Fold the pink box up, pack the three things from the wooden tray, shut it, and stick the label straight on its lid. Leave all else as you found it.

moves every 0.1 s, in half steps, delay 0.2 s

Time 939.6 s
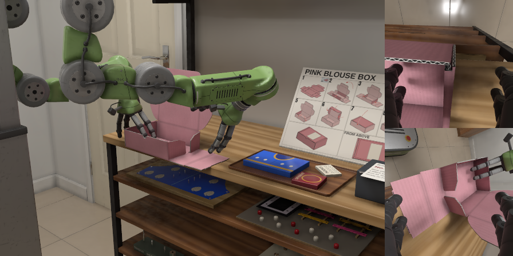C516 R517596563441566547465427559126t518426646i518574646m482574646r482426647e481547510 L452615621517598508425507566126t518574647i518426647m482426647r482574647e379562571

R512570433e504526481 Le502496501
R504576435496500495500e499528480
R502578433495500494500
R501578435495500494500
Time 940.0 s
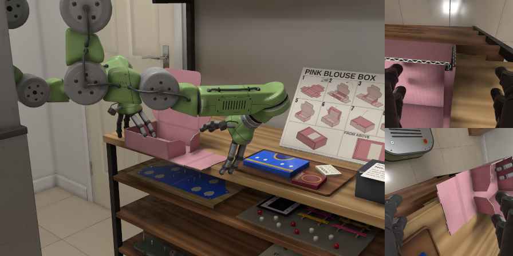C516 R522609548444570544464432563126t518426646i518574646m482574646r482426647e483552506 L452614621517598508425507566126t518574647i518426647m482426647r482574647e379561571

R502576436495500494500
R501560450
R499530473
hold
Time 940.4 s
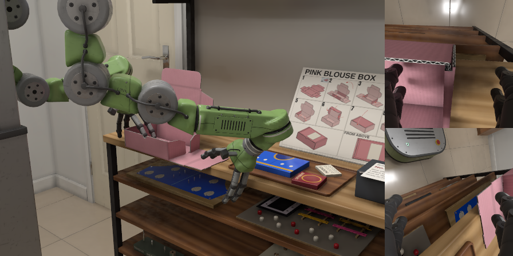C516 R523626534446573542462435565126t518426646i518574646m482574646r482426647e483560502 L452615621517598508425507566126t518574647i518426647m482426647r482574647e379562571

hold
hold
hold
hold
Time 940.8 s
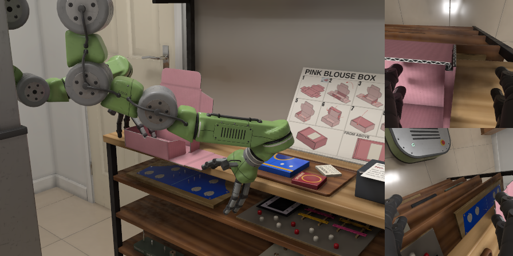C516 R523628532447574541461435566126t518426646i518574646m482574646r482426647e482561502 L452615621517598508425507566126t518574647i518426647m482426647r482574647e379562571

R496498499
R496496499
hold
R498498499
hold
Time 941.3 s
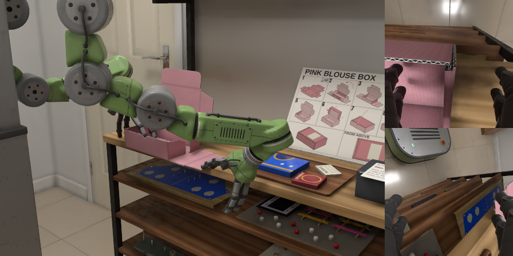C516 R523628532447574541461435566126t518426646i518574646m482574646r482426647e482561502 L452615621516598508425507566126t518574647i518426647m482426647r482574647e379562571

R494502501 L501500498499502502500
R476524507507504500500 L525500495497502515500
R455546516515506503500 L550500491497502529500
R446548526515506506500 L566498489500504536500
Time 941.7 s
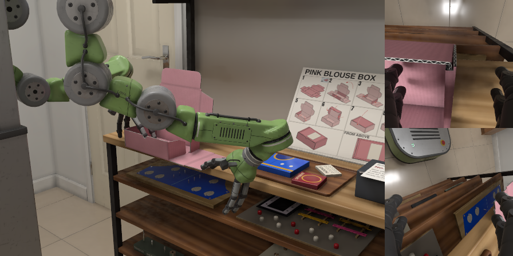C516 R521630533447573543462434565126t518426646i518574646m482574646r482426647e480562501 L453615620513599507426505567126t518574647i518426647m482426647r482574647e382561572

R449534535513504506500 L563502490500504536500
R447520542512502508500 L539512493500502522500
R447510546510502507500 L512526496
R443502548507502507500 L495536497
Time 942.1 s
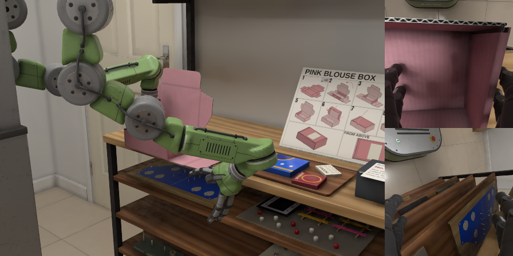C516 R512637539446567551466427560126t518426646i518574646m482573646r482426647e475567501 L465616619490599507428488568126t518574647i518426647m482426647r482574647e399555579

R447500546505500506500 L492540497r500499500
R468500529m500501500 L492540497m500503501
R492498512 L494536498502500508500t501499500
R502480501497500501500 Li500506502m500507502
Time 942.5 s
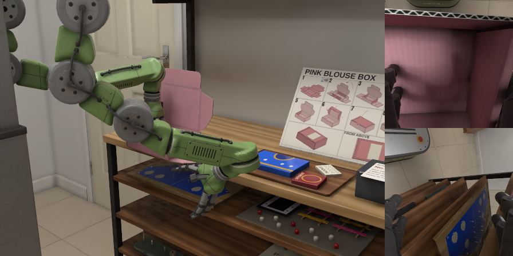C516 R500638549443562554470423557126t518426646i518574646m482574647r482426647e467569503 L465619619494600505427493568126t518574647i518421645m482421645r482574647e401556581

R503460499491500499500 Li500508503m500509503
R499448502486500500500 Li500509504m500511504
R497446505483500500500 Li500510504m500512504
R494448508483498500500m500504499 Li500511505m500512505
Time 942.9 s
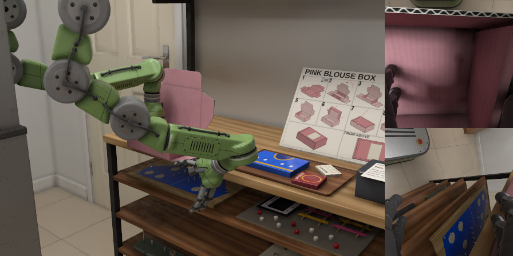C516 R500631549443565550470427561126t518426646i518574646m482571648r482426647e464566503 L466619619495600503428495569126t519573647i518421644m482420644r482574647e401556581

R495448511481498499500m500506498e491476506 Li500512505m500513506
R495446514479496498500m500512495 Lt499500500i500512505m500514506
R495442518478494497500m500520492 L488528497i500513505m500515506
R496440524479492495500m500528490 Lt499500500i500513505m500515506
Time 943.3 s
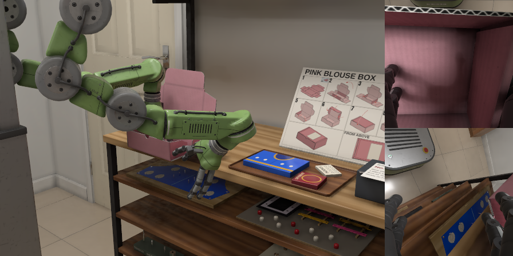C516 R499622549444573539469438572126t518426646i518574646m482555653r482426647e462561504 L466619618496600503428495569126t519574646i518422645m482422645r482574647e401556581

R500442529482490490500m500536487 Li500514505m500516506
R502452528483486489500m500523489
R506458531487484487500 Li500513505m500516505
R507462536494482484500m500508496
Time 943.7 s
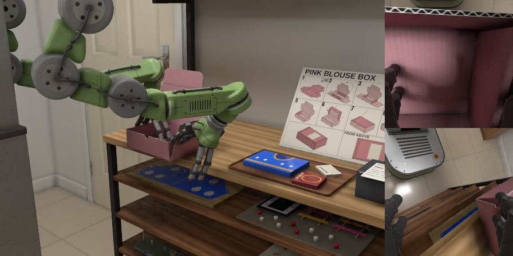C516 R499610554447581524460451578126t518426646i518574646m482581643r482426647e463553507 L466619618496600503428495569126t518574646i518424646m482423646r482574646e401556581

R506468538501482484500m500502499 Lt501500501i500514505m500517506
R505482525502488489500m500499501
R502494511m500496502 Li500514505m500517506
Rm500494503 Li500515505m500518506
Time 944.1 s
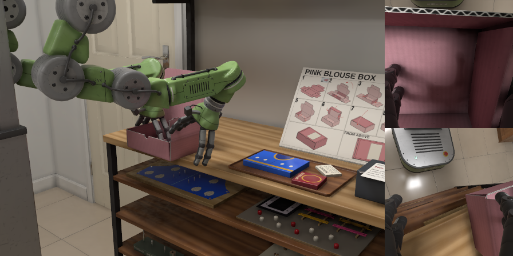C516 R500604560453587517447457573126t518426646i518574646m482586641r482426647e464550511 L466619618496600503428495569126t519576646i518424646m482424646r482574646e401556581

Rm500493504 Lt500497501
Rm500493503 Li500516505m500519506
Rm500493503 Lt500497501m500520506
R502502501m500494502 Lt500497501i500516505
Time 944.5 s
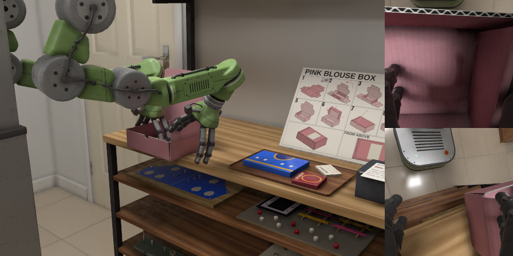C516 R501604560453587517447457573126t518426646i518574646m482579645r482426647e464550511 L466619618496600503428495569126t519575646i518424646m482424646r482574646e401556581

R503504502m500496502 Li500517505m500520506
Lm500521506
hold
Lr500499501
